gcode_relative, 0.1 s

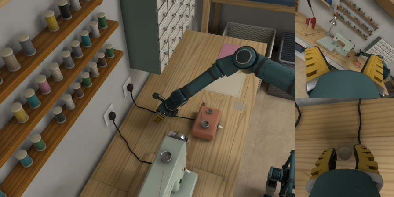R 16 -860 44, 7 -56 -82, -99 -12 0, 43. L 432 68 506, 21 -98 -7, -88 -22 41, 87. Camera 839 -479 1172, -60 -31 -74, -39 92 -7

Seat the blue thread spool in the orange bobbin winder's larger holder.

T1 G91 G1 X0.0 Y0.0 Z0.0 A0.0 B0.0 C0.0 S41.7
